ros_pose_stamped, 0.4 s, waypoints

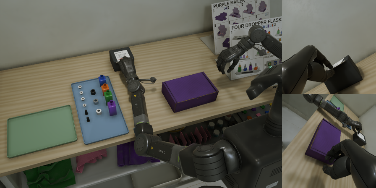R 503 -176 950, 0 1 -100, 18 98 0, 15, tips 15 32 125, 21 61 125, 4 61 125, -12 62 122, -28 64 109. L 817 239 879, 85 -4 -53, -53 3 -85, 0, tips 15 -39 125, 16 -54 126, 6 -44 73, -10 -41 64, -21 -39 58. Base. Camera -247 601 1838, 62 -27 -73, -38 -93 2
right_pose: {position: {x: 0.5026, y: -0.1759, z: 0.9499}, orientation: {x: -0.089, y: -0.996, z: -0.003, w: 0.000}}
right_gripper: {position: 0.0147}
right_thumb: {thumb_x: 0.0153, thumb_y: 0.0318, thumb_z: 0.1245}
right_index: {index_x: 0.0213, index_y: 0.0614, index_z: 0.1253}
right_middle: {middle_x: 0.0041, middle_y: 0.0615, middle_z: 0.1254}
right_ring: {ring_x: -0.0121, ring_y: 0.0621, ring_z: 0.1219}
right_little: {little_x: -0.0278, little_y: 0.0639, little_z: 0.1094}
left_pose: {position: {x: 0.8172, y: 0.2389, z: 0.8793}, orientation: {x: -0.603, y: 0.634, z: -0.352, w: 0.333}}
left_gripper: {position: 0.0000}
left_thumb: {thumb_x: 0.0150, thumb_y: -0.0387, thumb_z: 0.1246}
left_index: {index_x: 0.0162, index_y: -0.0545, index_z: 0.1263}
left_middle: {middle_x: 0.0061, middle_y: -0.0436, middle_z: 0.0728}
left_ring: {ring_x: -0.0099, ring_y: -0.0406, ring_z: 0.0642}
left_little: {little_x: -0.0212, little_y: -0.0395, little_z: 0.0581}
base: {forward: 0.0000, left: 0.0000, turn_left: 0.000}

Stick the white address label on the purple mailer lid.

right_pose: {position: {x: 0.5025, y: -0.1759, z: 0.9500}, orientation: {x: -0.089, y: -0.996, z: -0.003, w: 0.000}}
right_gripper: {position: 0.0145}
right_thumb: {thumb_x: 0.0154, thumb_y: 0.0315, thumb_z: 0.1246}
right_index: {index_x: 0.0213, index_y: 0.0615, index_z: 0.1253}
right_middle: {middle_x: 0.0041, middle_y: 0.0614, middle_z: 0.1257}
right_ring: {ring_x: -0.0121, ring_y: 0.0620, ring_z: 0.1219}
right_little: {little_x: -0.0277, little_y: 0.0638, little_z: 0.1094}
left_pose: {position: {x: 0.8173, y: 0.2382, z: 0.8851}, orientation: {x: -0.603, y: 0.634, z: -0.352, w: 0.333}}
left_thumb: {thumb_x: 0.0157, thumb_y: -0.0432, thumb_z: 0.1232}
left_index: {index_x: 0.0172, index_y: -0.0481, index_z: 0.1244}
left_middle: {middle_x: 0.0061, middle_y: -0.0437, middle_z: 0.0688}
left_ring: {ring_x: -0.0099, ring_y: -0.0415, ring_z: 0.0612}
left_little: {little_x: -0.0213, little_y: -0.0405, little_z: 0.0549}
